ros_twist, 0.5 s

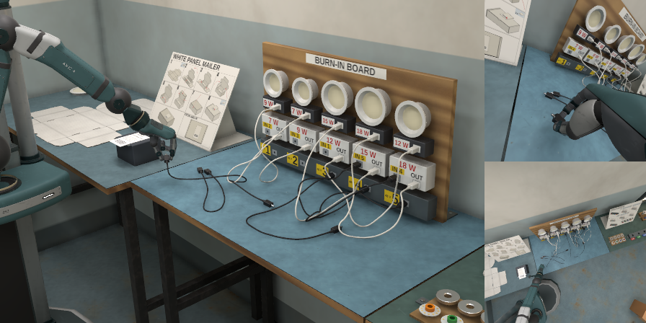R 296 437 81, -12 12 -98, 70 72 0, 2, tips 17 35 125, 17 60 126, 7 45 63. Base. Camera 1776 -689 802, -66 65 -38, 71 70 -5

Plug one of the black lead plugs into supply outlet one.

twist: {linear: {x: 0.000, y: 0.000, z: 0.000}, angular: {x: 0.00, y: 0.00, z: 0.00}}
gripper: {position: 0.000}
thumb: {thumb_x: 0.000, thumb_y: 0.000, thumb_z: 0.000}
index: {index_x: 0.000, index_y: 0.000, index_z: 0.000}
middle: {middle_x: 0.000, middle_y: 0.000, middle_z: 0.000}
cmd_vel: {linear: {x: -0.012, y: 0.000}, angular: {z: 0.000}}
